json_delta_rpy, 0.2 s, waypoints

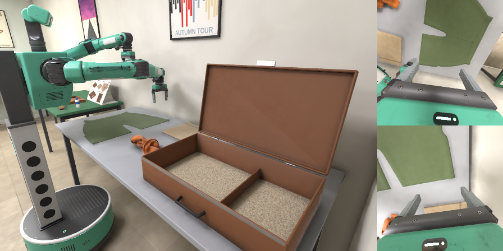R 727 -210 984, 0 0 -100, 100 1 0, 105. L 566 -71 1223, 0 0 -100, -8 100 0, 106. Base. Camera -214 -1463 1345, 66 66 -35, 71 -71 -1

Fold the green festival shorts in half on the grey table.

{"right": {"position": {"x": 6.9, "y": 0.4, "z": -8.3}, "rotation": {"roll": 0.1, "pitch": 0.2, "yaw": 0.0}, "grip": 0.92}, "left": {"position": {"x": 9.6, "y": 31.9, "z": -14.0}, "rotation": {"roll": 0.1, "pitch": 0.1, "yaw": 7.0}, "grip": 0.93}, "base": {"forward": 0.0, "left": -0.1, "turn_left": 0.0}}
